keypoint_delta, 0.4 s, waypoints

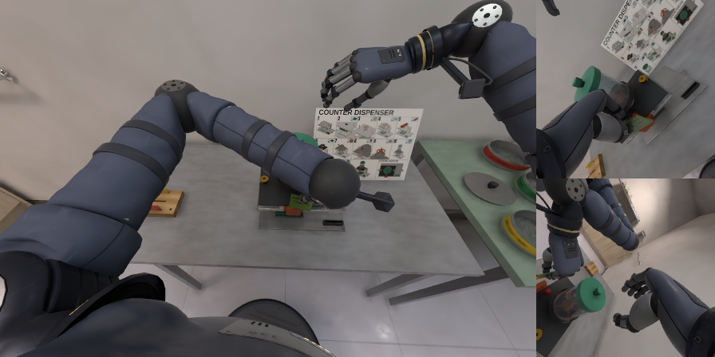R 160 220 402, -38 87 32, -93 -34 -18, 44, tips 15 17 124, 21 76 126, 3 76 126, -13 77 122, -27 79 110. L 91 409 275, -20 98 4, -21 0 -98, 0, tips 15 -39 125, 16 -54 126, 6 -45 63, -10 -42 56, -22 -42 51. Base. Head 17 50. Camera 657, 0 77 64, 100 0 0

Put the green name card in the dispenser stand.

R500500500500500499500500499t500501500i500500500m500499500r500500500l500500500 L619495497501500494502500503t501490496i502510496m500500500r500501500l500500500 B500500500
